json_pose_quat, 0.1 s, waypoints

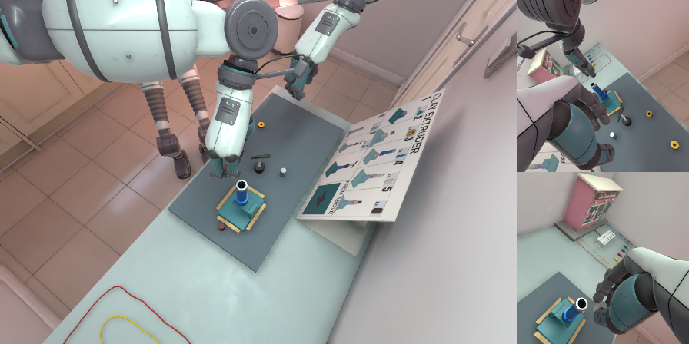R 705 74 230, 0 0 -100, 73 -68 0, 7, tips 21 44 153, 34 71 155, 9 70 154. L 569 299 266, 1 1 -100, -54 84 0, 33, tips 21 -31 153, 34 -85 155, 9 -84 154. Camera 959 1 689, -42 22 -88, 36 93 6
{"right": {"position": [0.705, 0.074, 0.230], "rotation": [0.001, -0.916, -0.400, 0.000], "gripper": 0.007, "thumb": [0.021, 0.044, 0.153], "index": [0.034, 0.071, 0.155], "middle": [0.009, 0.070, 0.154]}, "left": {"position": [0.569, 0.299, 0.266], "rotation": [0.006, -0.282, 0.960, 0.002], "gripper": 0.033, "thumb": [0.021, -0.031, 0.153], "index": [0.034, -0.085, 0.155], "middle": [0.009, -0.084, 0.154]}}

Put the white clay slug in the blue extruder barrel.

{"right": {"position": [0.732, 0.084, 0.211], "rotation": [0.002, -0.922, -0.387, -0.006], "gripper": 0.000, "thumb": [0.022, 0.052, 0.151], "index": [0.033, 0.065, 0.153], "middle": [0.009, 0.067, 0.153]}, "left": {"position": [0.570, 0.299, 0.266], "rotation": [0.006, -0.282, 0.959, 0.001], "middle": [0.009, -0.084, 0.155]}}
